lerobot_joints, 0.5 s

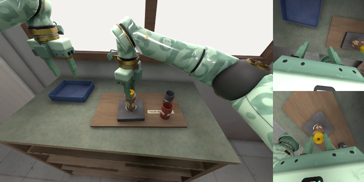R joints 112 -3 -79 71 -134 128 138, 535 67 139, 0 0 -100, 95 -31 0, 33. L joints 128 54 -88 94 158 -139 96, 534 315 215, -1 1 -100, 0 -100 -1, 66. Torso joints 175. Base. Head 6 41. Camera 228 9 414, 75 8 -66, 10 -99 0
{"right_j1.pos": 112.2, "right_j2.pos": -2.9, "right_j3.pos": -78.8, "right_j4.pos": 71.2, "right_j5.pos": -133.9, "right_j6.pos": 127.6, "right_j7.pos": 137.6, "right_grip.pos": 30, "left_j1.pos": 128.0, "left_j2.pos": 54.0, "left_j3.pos": -88.1, "left_j4.pos": 94.1, "left_j5.pos": 157.6, "left_j6.pos": -139.0, "left_j7.pos": 95.9, "left_grip.pos": 60, "t1.pos": 175.1, "forward.pos": 0.0, "left.pos": 0.0, "turn_left.pos": 0.0, "pan.pos": 5.9, "tilt.pos": 40.9}

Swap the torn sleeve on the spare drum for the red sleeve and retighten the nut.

{"right_j1.pos": 117.4, "right_j2.pos": -2.2, "right_j3.pos": -86.2, "right_j4.pos": 70.9, "right_j5.pos": -121.1, "right_j6.pos": 118.8, "right_j7.pos": 78.5, "right_grip.pos": 21, "left_j1.pos": 128.0, "left_j2.pos": 54.0, "left_j3.pos": -88.1, "left_j4.pos": 94.1, "left_j5.pos": 157.6, "left_j6.pos": -139.0, "left_j7.pos": 95.9, "left_grip.pos": 60, "t1.pos": 175.1, "forward.pos": 0.2, "left.pos": 0.1, "turn_left.pos": 0.0, "pan.pos": 5.9, "tilt.pos": 40.9}
